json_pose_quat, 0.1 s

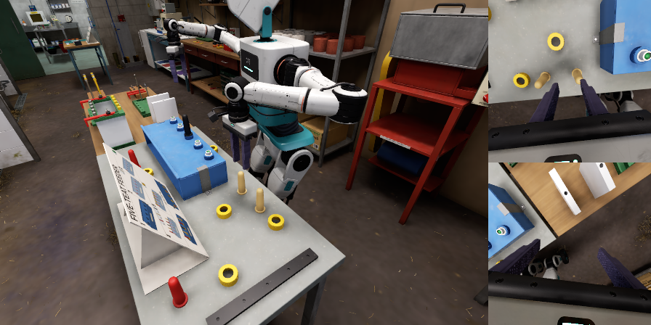R 400 -439 275, 0 0 -100, -50 -87 0, 128. L 320 355 163, 0 -1 -100, 27 -96 1, 48. Base. Camera 529 1015 643, -26 -78 -57, -94 34 -4
{"right": {"position": [0.400, -0.439, 0.275], "rotation": [0.001, -0.966, 0.257, -0.002], "gripper": 0.128}, "left": {"position": [0.320, 0.355, 0.163], "rotation": [0.006, 0.990, 0.139, 0.000], "gripper": 0.048}, "base": [0.000, 0.000, 0.000]}

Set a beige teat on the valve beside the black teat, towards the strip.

{"right": {"position": [0.400, -0.440, 0.275], "rotation": [0.000, -0.966, 0.257, -0.002]}, "left": {"position": [0.300, 0.409, 0.146], "rotation": [0.000, 0.988, 0.156, 0.002]}}
